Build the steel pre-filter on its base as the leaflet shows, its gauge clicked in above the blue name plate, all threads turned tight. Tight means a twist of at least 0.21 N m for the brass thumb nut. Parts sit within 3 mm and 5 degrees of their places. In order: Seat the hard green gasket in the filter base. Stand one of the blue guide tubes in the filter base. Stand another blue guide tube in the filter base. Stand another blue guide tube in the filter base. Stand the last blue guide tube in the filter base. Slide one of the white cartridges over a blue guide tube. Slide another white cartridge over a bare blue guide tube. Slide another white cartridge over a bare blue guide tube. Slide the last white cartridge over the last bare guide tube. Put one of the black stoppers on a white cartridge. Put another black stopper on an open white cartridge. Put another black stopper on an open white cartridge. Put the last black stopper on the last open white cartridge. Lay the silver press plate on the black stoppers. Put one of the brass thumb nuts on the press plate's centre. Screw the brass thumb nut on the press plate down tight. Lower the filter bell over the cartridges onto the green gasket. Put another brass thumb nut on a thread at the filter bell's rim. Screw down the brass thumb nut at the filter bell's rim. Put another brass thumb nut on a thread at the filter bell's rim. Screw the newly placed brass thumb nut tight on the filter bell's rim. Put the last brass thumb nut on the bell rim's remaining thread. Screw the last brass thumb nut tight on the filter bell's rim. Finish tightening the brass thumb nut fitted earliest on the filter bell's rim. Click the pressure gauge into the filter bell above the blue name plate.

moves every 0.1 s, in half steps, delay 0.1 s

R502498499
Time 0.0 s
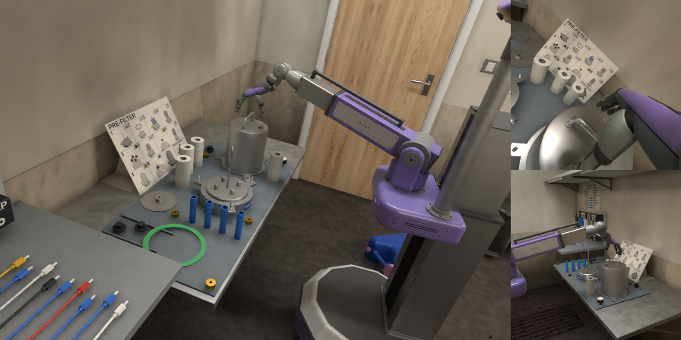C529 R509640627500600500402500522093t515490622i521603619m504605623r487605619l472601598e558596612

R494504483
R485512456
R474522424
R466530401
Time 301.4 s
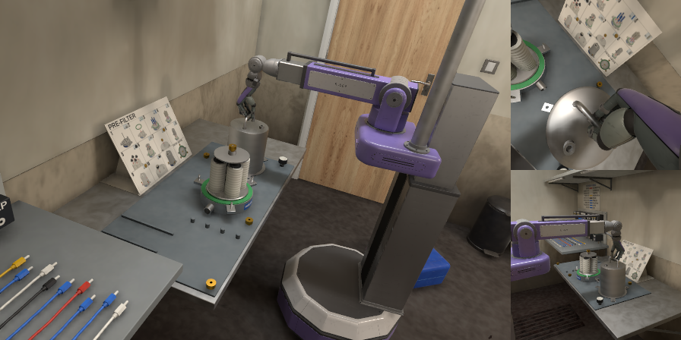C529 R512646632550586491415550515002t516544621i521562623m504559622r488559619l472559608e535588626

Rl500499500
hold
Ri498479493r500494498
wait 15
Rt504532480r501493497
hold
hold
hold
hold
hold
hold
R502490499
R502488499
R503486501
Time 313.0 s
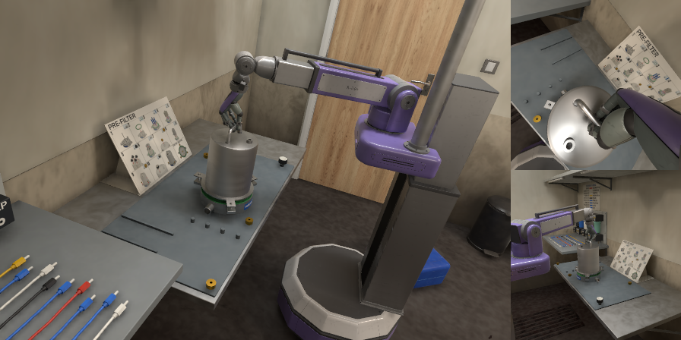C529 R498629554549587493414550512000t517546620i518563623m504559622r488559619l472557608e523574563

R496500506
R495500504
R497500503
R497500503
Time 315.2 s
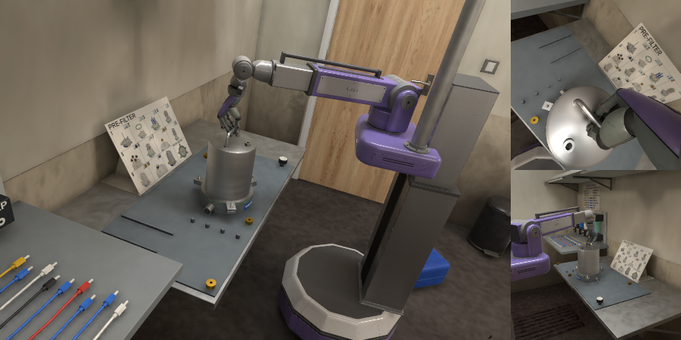C529 R496633555549587493414550512004t519544620i522565623m504560622r488560619l472559608e521577563

Rt498484501i500509500m500510500r500508500l500507500
Rt497481501i499514499m500512500r500509500l499512500
Rt497482501i498513500m500512500r500510500l499514500
Rt498487500i499510500m500510500r500511500l500512499
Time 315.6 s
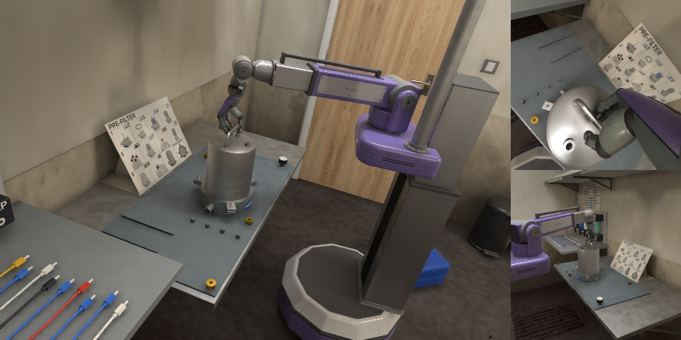C529 R496633555549587493414550512030t517528622i522576623m504571623r487569619l472569608e521577563

Ri499504500m500505500r500507500l501508499
Rt499496500i499500500
Ri500498500
Ri500498500
Ri500497500
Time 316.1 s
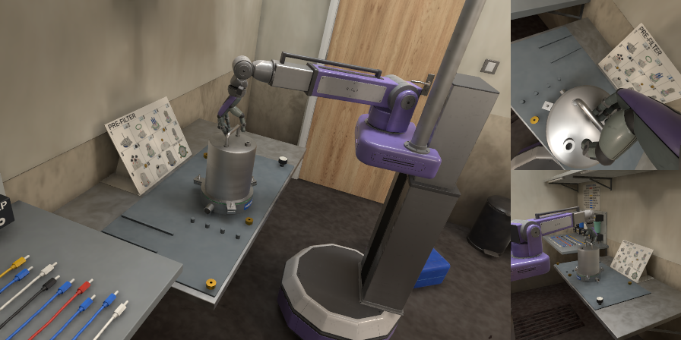C529 R496633555549587493414550512046t515518622i521581623m504578623r487577620l472579607e521577563

Ri500497500
Ri500497500
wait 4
R501498502
hold
hold
hold
R493480503
R482462504
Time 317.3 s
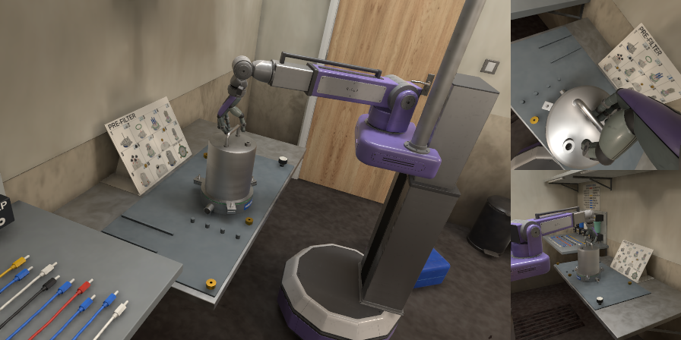C529 R496633555549587493414550512045t515518622i521577623m504578623r487577620l472579607e521577563

R478458505
R482466504
R492480501
R498490501
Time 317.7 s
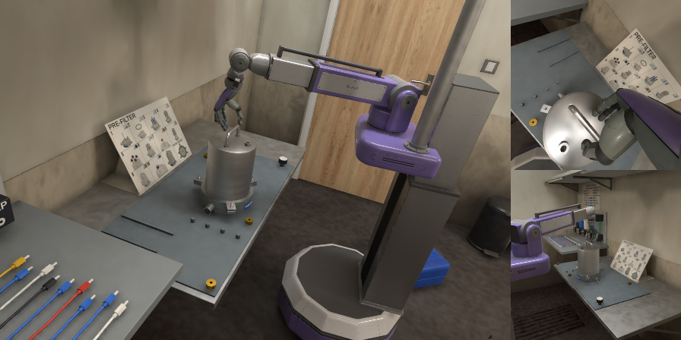C529 R492626556549587493414550512045t515518622i521577623m504578623r487577620l472579607e517572564

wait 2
Rt500499500i500501500m500499500
Rt500494502i499508500m500490497r500496499l500499500
Rt500484502i497517499m501477488r501480493l502487500
Rt500477500i495522496m502465473r502463477l505469492
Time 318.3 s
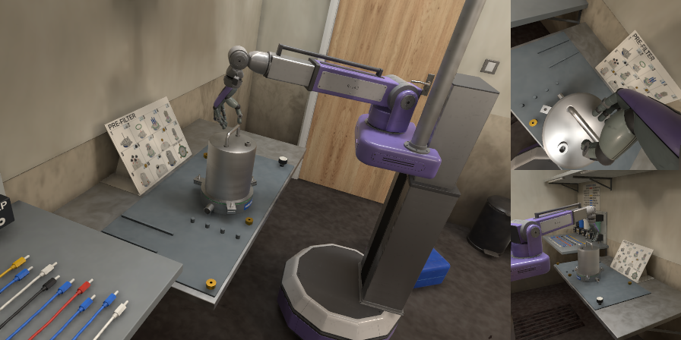C529 R492625555549587493414550512046t515516622i521580623m504575622r487576619l472579607e516571564

Rt500479499i496518496m502472474r503463468l508459474
Rr503477472l507468467
Rt500494499m501494492r501491484l504485476
Rm500496493r501497494l502496486
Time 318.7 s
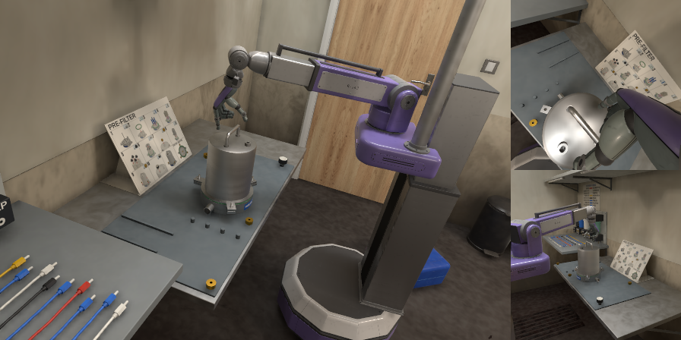C529 R492625555549587493414550512064t515492623i516602619m506540595r490535589l480537586e517571563

Rm500497494r500497493l502499493
R497498519499502503500t500503500i499497501l501499496
R488496551498504505500t500507500i499494502m500500498
R475500586498508510500t500510500i499491503r500500498
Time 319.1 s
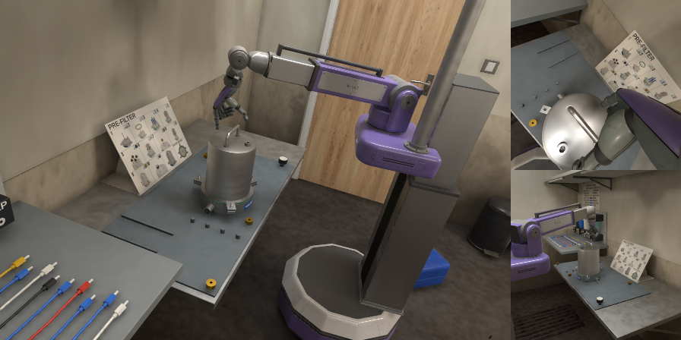C529 R492625556549587493414549512064t515491622i516603619m506536588r491531580l482533571e517571564

R463508613497512517500t500511500i500490503
R456526621496514521500t500511500i500490502
R453544620497514523500t500511500i500490502
R451564612497512523500t500510500i500489501
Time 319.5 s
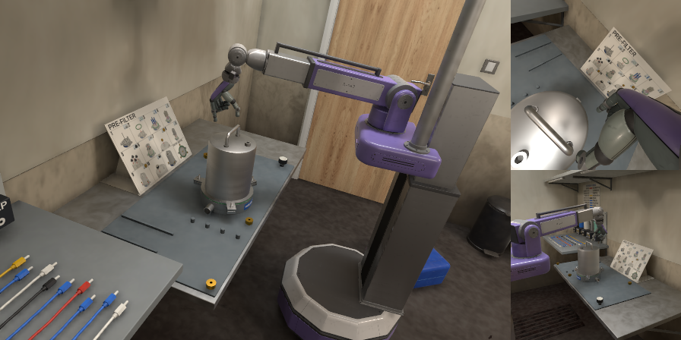C529 R484628576540591488411541517045t515503622i515591622m506536587r491531579l482532571e515573581

R454576604497510523500t500507500i500490501
R457586600498510525500t500506500i500496500
R462592596500508524500t500505500i500496500
R468596595500506524500t500504500i500498500
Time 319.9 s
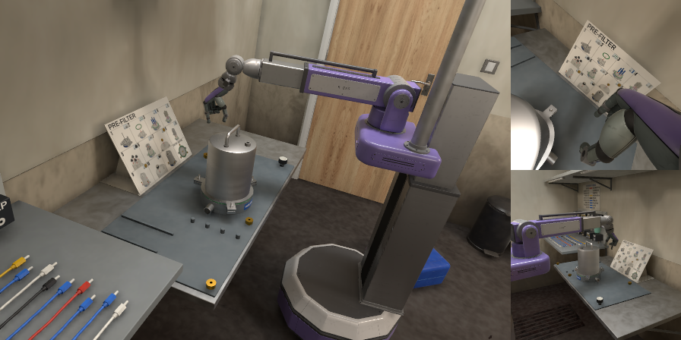C529 R474642596525595483407528523029t515514622i515580623m506536587r491531579l482532571e514587599

R472598594499504522500t500498500i500497500
R477598596499502522500t501511497i501483498m500499497r500499496l501500498
R482600596499500522500t500499500i500499500m501500500r500500499l501500500
R487602598498498521500t500500499i500501500m500500501
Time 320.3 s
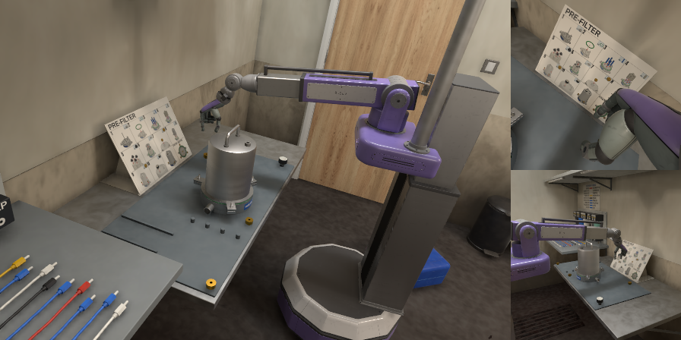C529 R467662615511598481404515525022t515518622i516574623m506536586r491531578l482532570e514605615

R492604595499498518500t499496501i499509501
R496606589500496515500
R501610576499496513500
R503602556
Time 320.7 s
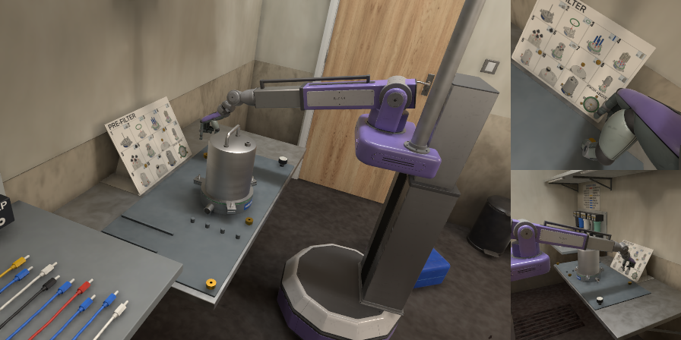C529 R465682633500598480403504523024t515517622i515577623m506536587r491531578l482532570e516625632

R503580531500498504500
R503550512
R503522503501500502500
hold
